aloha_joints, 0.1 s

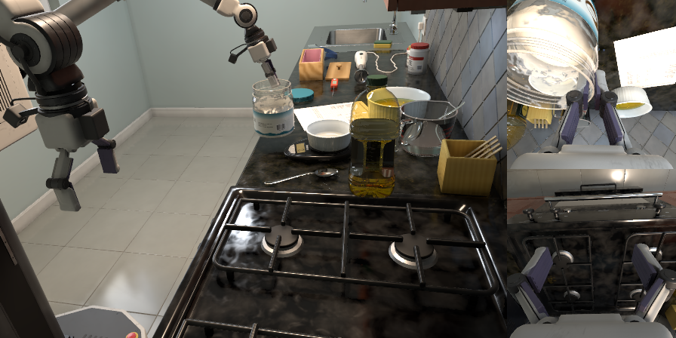R joints 146 0 98 0 -47 0, 564 -246 268, 0 0 -100, 0 100 0, 96. L joints 125 30 66 -13 -37 -19, 702 520 193, 35 1 -94, 0 100 1, 5. Torso joints 782. Camera 945 -688 567, -24 84 -48, 97 22 -9
[2.189, 0.528, 1.153, -0.225, -0.650, -0.336, 0.06, 2.544, 0.002, 1.715, -0.002, -0.826, 0.000, 1.00, 0.782]

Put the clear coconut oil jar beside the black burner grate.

[2.243, 0.465, 1.237, -0.228, -0.630, -0.258, 0.00, 2.544, 0.004, 1.716, -0.003, -0.824, 0.000, 1.00, 0.783]
